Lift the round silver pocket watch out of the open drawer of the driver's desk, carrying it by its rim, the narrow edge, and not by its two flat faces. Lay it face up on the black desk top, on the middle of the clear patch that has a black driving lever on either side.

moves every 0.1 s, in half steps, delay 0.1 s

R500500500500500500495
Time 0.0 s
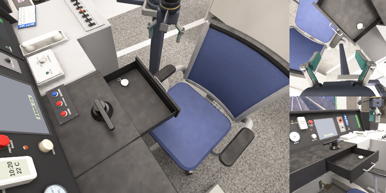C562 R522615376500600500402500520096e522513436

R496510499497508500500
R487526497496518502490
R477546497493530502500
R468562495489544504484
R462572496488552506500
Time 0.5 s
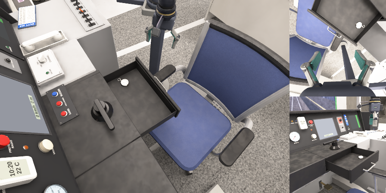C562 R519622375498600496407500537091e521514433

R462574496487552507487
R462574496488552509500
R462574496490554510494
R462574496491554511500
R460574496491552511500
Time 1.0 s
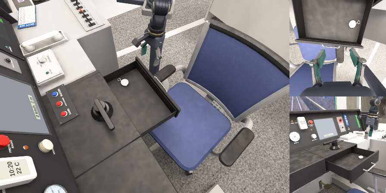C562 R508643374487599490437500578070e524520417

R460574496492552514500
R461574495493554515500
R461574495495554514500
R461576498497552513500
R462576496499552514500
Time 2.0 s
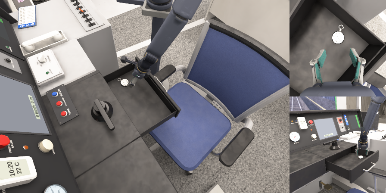C562 R487684373461591513531499595070e542564381

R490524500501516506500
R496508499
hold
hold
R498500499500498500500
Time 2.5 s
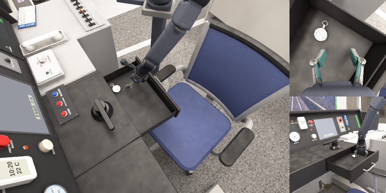C562 R485688373459590518540500592070e543573379

R487500490500494503500
R475500480504488505500
R464500472504482508500
R456500468504480511500
R462500473503484510500
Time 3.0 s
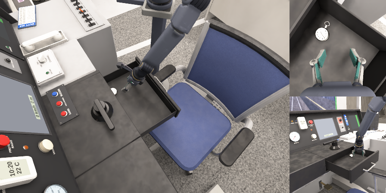C562 R479688368454587515530500595070e543576378

R475498480501488508500
R486498489
hold
R500500500
hold
R498502499
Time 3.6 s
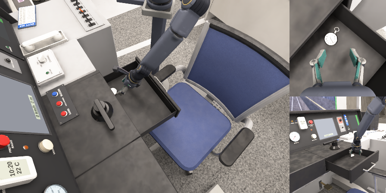C562 R474688364448585513523500597070e543579377

R488504499501500508500
R477508497505500516500
R466514491506500525500
R457516490507500531500
R462518491507500531500
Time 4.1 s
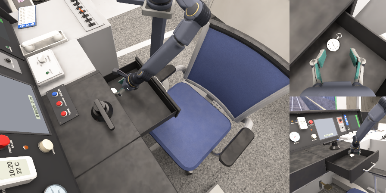C562 R468690363437576516524500597070e548589378

R471518492505498526500
R479514494505498519500
R485510496503500512500
hold
R499502502500500503500
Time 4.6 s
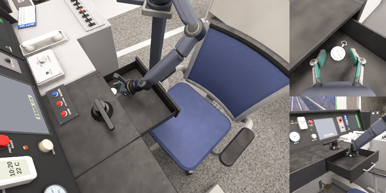C562 R461694361424562519524500597070e552609381

hold
R500500500500498500470
hold
R500500500500500500500
hold
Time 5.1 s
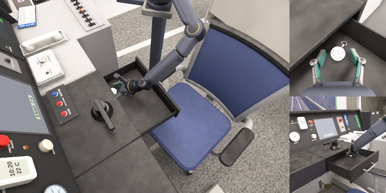C562 R461694361423562518523500597070e553610382

hold
hold
hold
hold
hold
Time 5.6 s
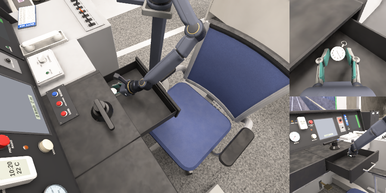C562 R461694361423562518523500597049e553610382

hold
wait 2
R513490493500494500500
R529476485500484500500
R548458474500474500500
R563446465501468498500
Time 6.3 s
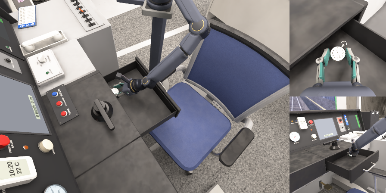C562 R466690359422562511515500599049e556608383

R568440454501464498500
R566440448500462500500
R558440439500462500500
R551442431500462500500
R544446420500460500500
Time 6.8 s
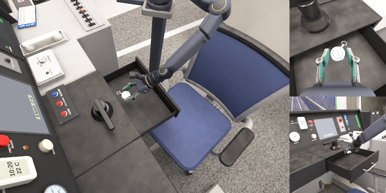C562 R483674344424563484479500598049e571593390

R538454413500456500500
R530464407500456500500
R522472400498454499500
R515484395498454499500
R508496395500454500500
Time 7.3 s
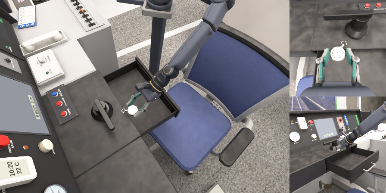C562 R492663319437563454441500581049e569582389

R501500394500456500500
R497502394498458499500
R494502394498460499500
R493504395497460500500
R491508397497460500500
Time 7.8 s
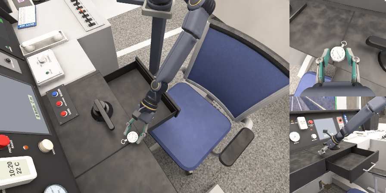C562 R492664289460563434414499552049e549582379

R492512403498462499500
R492510425498470499500
R494510449497478498500
R498514458498480499500
R497512462498484499500
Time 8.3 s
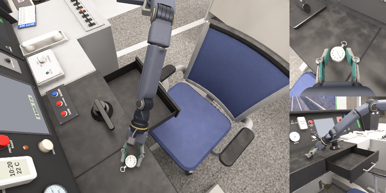C562 R491667267482562424403499523049e513594374

R496508469498486499500
R489512481
R485512493
R494510501
hold
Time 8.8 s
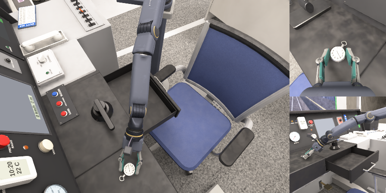C562 R490670263487562423401500517049e506609377

hold
hold
R500502500
R500502500500500500513
hold
hold
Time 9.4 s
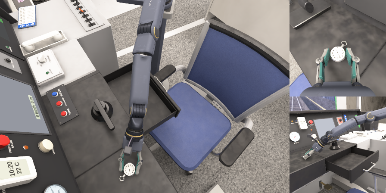C562 R490670263487562422401500517049e506609377

hold
hold
hold
R505490504500498500510
R508474516503498500500
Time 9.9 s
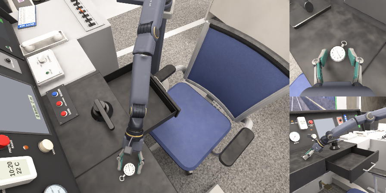C562 R490670263487562423401500517062e506609377

R504458531508500499515
R503444545511502499500
R508434552512500497512
R509432553512500497500
R509440547512500497513
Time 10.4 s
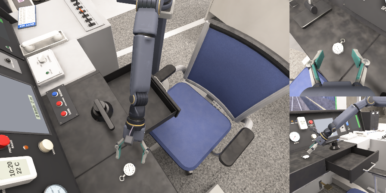C562 R491657272488567427401500517083e505579376

R509452537510500497500
R507470523506500499500
R505488509
R502498501503498500500
hold
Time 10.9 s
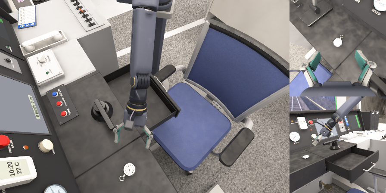C562 R493646281488571431401500517096e505563381

hold
hold
hold
hold
hold
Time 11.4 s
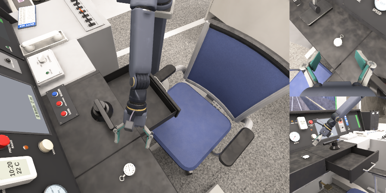C562 R493647281489572432401500516096e504563381

hold
hold
hold
hold
